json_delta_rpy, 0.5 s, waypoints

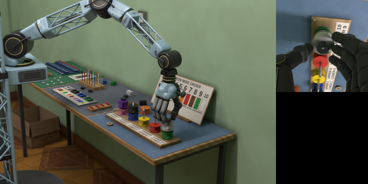R 592 -631 119, 0 0 -100, -99 -16 0, 41, tips 0 -32 176, 30 28 178, 0 33 178, -30 29 178. Base. Camera -384 -2140 821, 45 84 -31, 88 -47 1

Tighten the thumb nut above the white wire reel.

{"arm": {"position": {"x": -0.4, "y": -1.4, "z": 2.0}, "rotation": {"roll": 0.0, "pitch": 0.2, "yaw": 52.5}, "grip": 0.25, "thumb": {"thumb_x": 0.0, "thumb_y": 0.1, "thumb_z": 0.0}, "index": {"index_x": 0.0, "index_y": 0.9, "index_z": -0.1}, "middle": {"middle_x": 0.0, "middle_y": -2.7, "middle_z": 0.2}, "ring": {"ring_x": 0.0, "ring_y": 0.8, "ring_z": -0.1}}, "base": {"forward": 0.1, "left": 0.0, "turn_left": 0.0}}
